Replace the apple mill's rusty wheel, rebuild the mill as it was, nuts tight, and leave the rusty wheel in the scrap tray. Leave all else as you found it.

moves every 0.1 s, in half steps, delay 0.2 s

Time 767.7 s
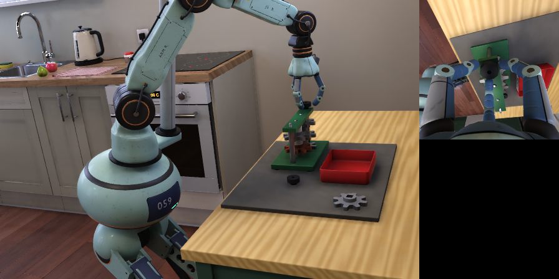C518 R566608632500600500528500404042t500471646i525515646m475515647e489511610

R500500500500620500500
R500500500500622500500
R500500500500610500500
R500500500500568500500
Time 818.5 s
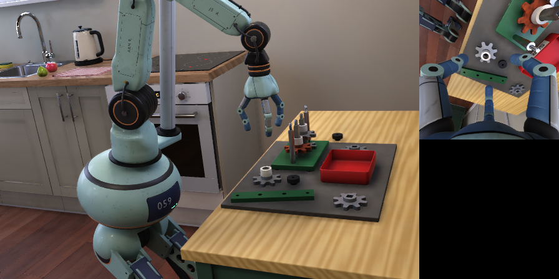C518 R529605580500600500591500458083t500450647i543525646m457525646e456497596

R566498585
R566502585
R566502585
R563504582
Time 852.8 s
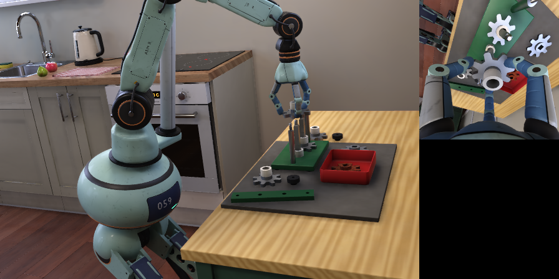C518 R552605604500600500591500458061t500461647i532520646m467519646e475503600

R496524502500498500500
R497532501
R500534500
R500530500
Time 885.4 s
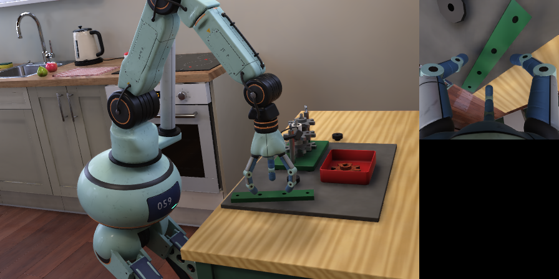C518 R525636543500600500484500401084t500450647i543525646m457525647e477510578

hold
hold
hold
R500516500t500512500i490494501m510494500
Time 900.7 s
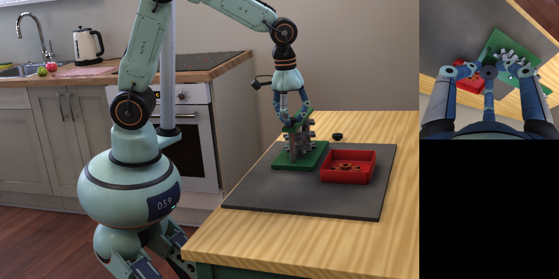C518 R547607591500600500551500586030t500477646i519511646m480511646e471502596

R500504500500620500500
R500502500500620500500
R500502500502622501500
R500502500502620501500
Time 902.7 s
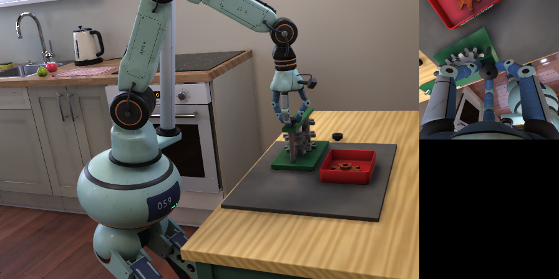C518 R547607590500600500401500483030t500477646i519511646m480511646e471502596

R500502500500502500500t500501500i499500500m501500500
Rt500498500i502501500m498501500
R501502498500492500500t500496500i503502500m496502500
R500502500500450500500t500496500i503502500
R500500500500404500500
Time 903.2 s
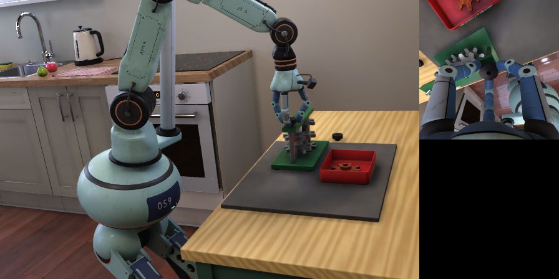C518 R547608590500600500401500484034t500475646i521512646m478513647e471502596

R500500500498384499500i503502500m498501500
R500500500500382500500t500499500
R500498500500378500500
R502498501501380498500
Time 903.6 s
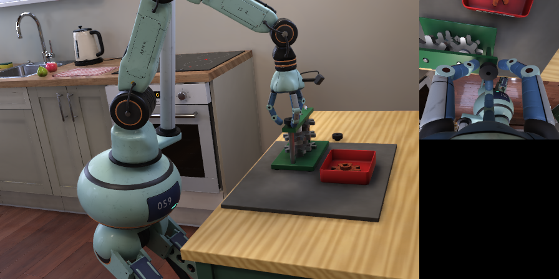C518 R547608590500600500434500425041t500471646i524514646m475514646e471502596

R502500501500382500500
R500500500500380500500
R500500500500378500500
R500498500500380500500
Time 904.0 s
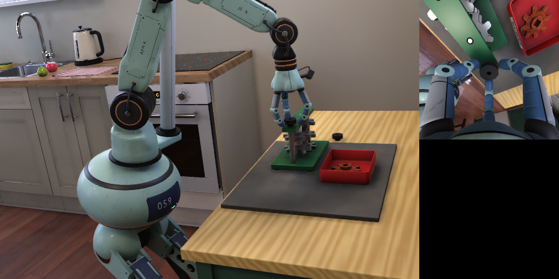C518 R547608590500600500518500402042t500471646i525514646m475514646e471502596

R500498500500382500500
R500500500500382500500
R500500500500382500500
R500500500500380500500
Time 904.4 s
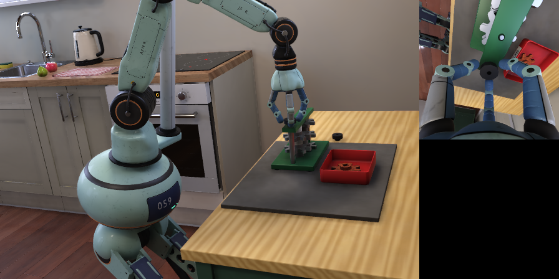C518 R547607590500600500588500453043t500471646i525514646m475514646e471502596

R500500500500382500500
R500500500500382500500
R500498500500378500500
R500498500500380500500
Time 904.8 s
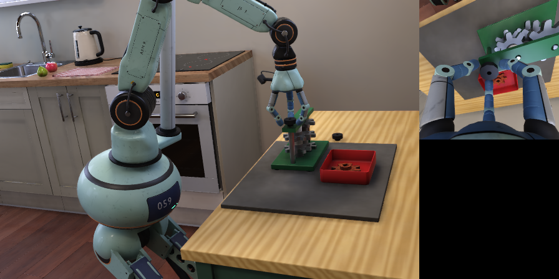C518 R547607590500600500592500539043t500471646i525514646m475514646e471502596

R500500500500382500500
R500500500500380500500
R500500500500380500500
R500500500498380499500
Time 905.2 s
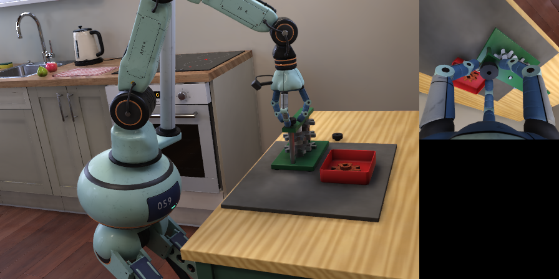C518 R547607590500600500527500596043t500471646i525514646m475514646e471502596

R500500500498380499500
R500498500500382500500
R500498500500382500500
R500500500500388500500
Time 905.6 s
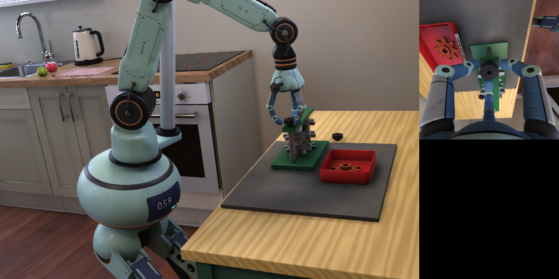C518 R547607590500600500441500581043t500471646i525514646m475514646e471502596

R500500500500430500500
hold
R500500500500496500500
hold
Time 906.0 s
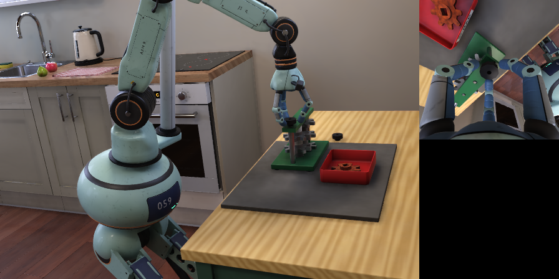C518 R547607590500600500404500529043t500471646i525514646m475514646e471502596

Rt500505500i496498500m504498500
hold
R500500500500498500500t500505500i496498500m504498500
Rt500505500i496498500m504498500
Rt500499500i496498500m504498500
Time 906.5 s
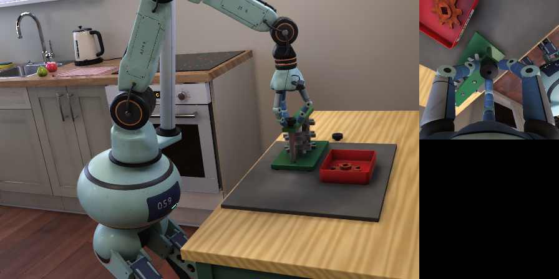C518 R547607590500600500404500529036t500475646i523513646m477513646e471502596

Rt500501500i499500500m501499500
R498500499500508500500t500505498i496497498m505497498
R500500500500550500500t500509497i492495496m508495496
R500500500500594500500t500508497
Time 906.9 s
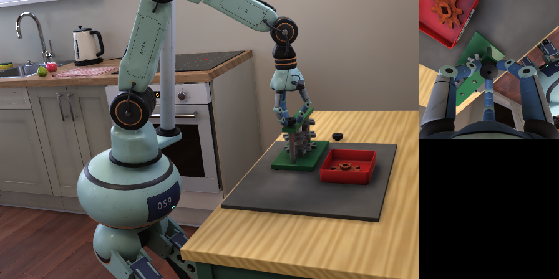C518 R547607590500600500404500529033t500475647i521512647m479512647e471502596

R500500500500616500500
R500500500500620500500
R500500500500620500500i492497497
R500500500500620500500m507494497
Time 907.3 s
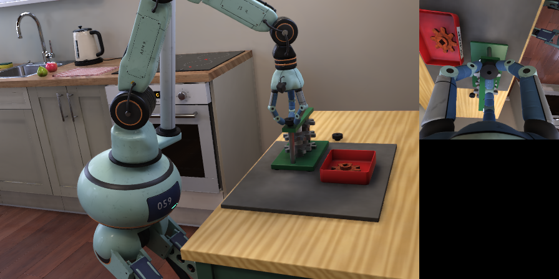C518 R547607590500600500444500583031t500477646i520511646m480512646e471502596

R499500502500620500500
R499500502500620500500
R500500500500620500500
R500500500500620500500
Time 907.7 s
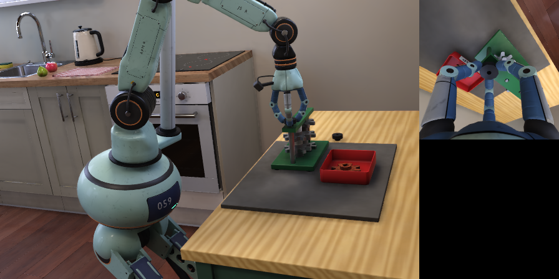C518 R547607590500600500530500596031t500477646i520511646m479512646e471502596

R500500500502620501500
R500500500502620501500
R500500500500618500500
R500500500500620500500
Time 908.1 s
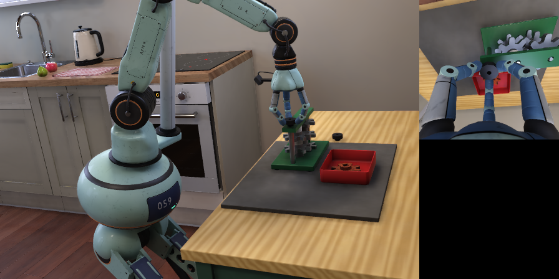C518 R547607590500600500593500536031t500477646i520511646m479512647e471502596

R500500500500620500500
R500500500500620500500
R500500500500620500500
R498500499500622500500
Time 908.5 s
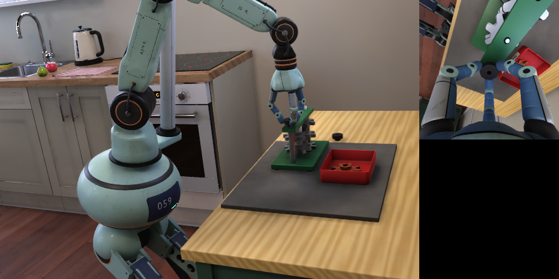C518 R547607590500600500587500450031t500477646i520511646m479512647e471502596

R498500499500620500500
R500500500500620500500
R500500500500620500500
R498500499500618500500m507493496
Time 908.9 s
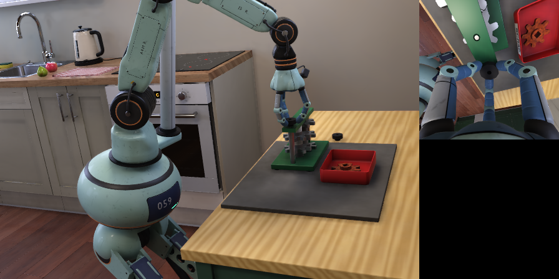C518 R547607590500600500515500401031t500477646i520511646m480512647e471502596

R498500499500620500500
R500500500500620500500
R500500500500620500500
R500500500500612500500
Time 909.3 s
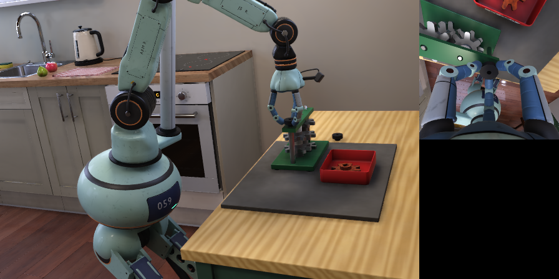C518 R547607590500600500432500427031t500477646i520511646m480512646e471502596

R499500502500570500500
R499500502500526500500
hold
hold
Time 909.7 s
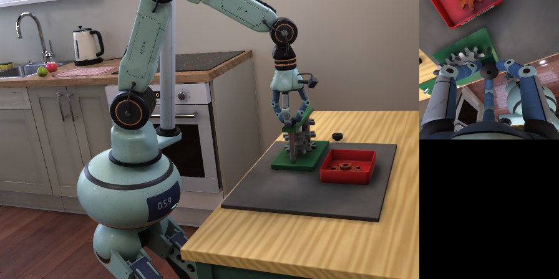C518 R547607590500600500402500482031t500477646i520511646m480512646e471502596

R500500500500500500500t500505498i494498498m505495498
R500500500500502500500t500502499i498499499m502498499
Rt500499500i501501500m499501500
R500500500500492500500t500497500i503502500m497502500
R500500500500450500500t500495500i504502500m496502500
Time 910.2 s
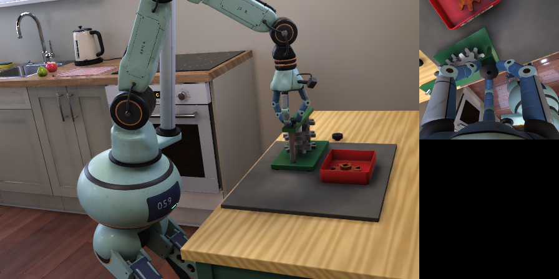C518 R547607590500600500401500484032t500476647i521511646m479512646e471502596

R500500500500406500500i503502500
R500500500500386500500
R500500500500382500500i501501500
R500500500500380500500i501501500
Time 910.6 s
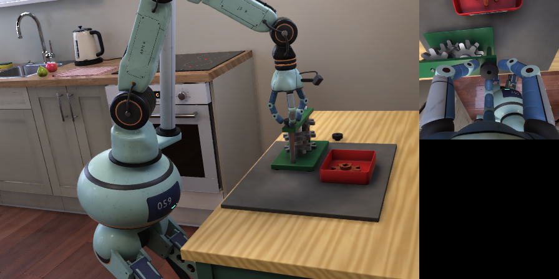C518 R547607590500600500420500441041t500471647i524513646m476514646e471502596

R500500500500378500500
R500500500500380500500
R500500500500380500500
R500500500500380500500
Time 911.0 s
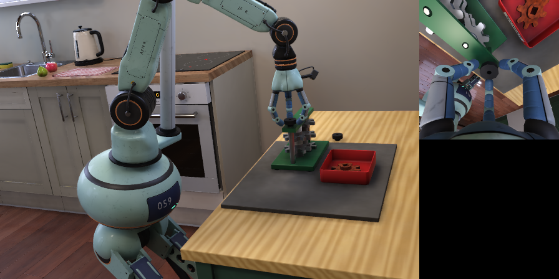C518 R547607590500600500496500400042t500471647i525514646m475514646e471502596

R500500500500382500500
R500500500500380500500
R500500500500382500500
R500500500500380500500
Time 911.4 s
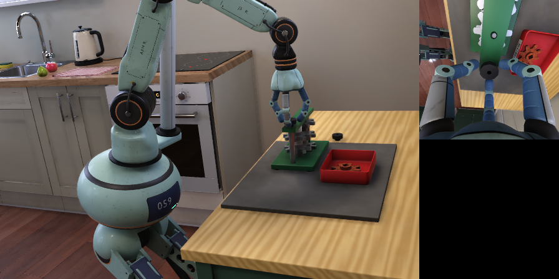C518 R547607590500600500575500434042t500471647i525515646m475514646e471502596

R500500500500380500500
R500500500500378500500
R500500500500382500500
R500500500500380500500
